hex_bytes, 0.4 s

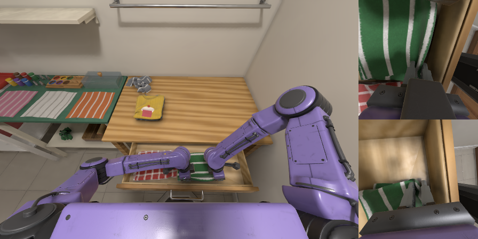R 220 729 140, 32 93 -19, 0 -20 -98, 19. L 48 729 137, 22 96 -19, 1 -20 -98, 19. Base. Head 0 54. Camera 1460, 0 81 58, 100 0 0

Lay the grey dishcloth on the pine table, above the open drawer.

8678466D58CC7FD846C438468426CD8CC804833C3C800800800800800
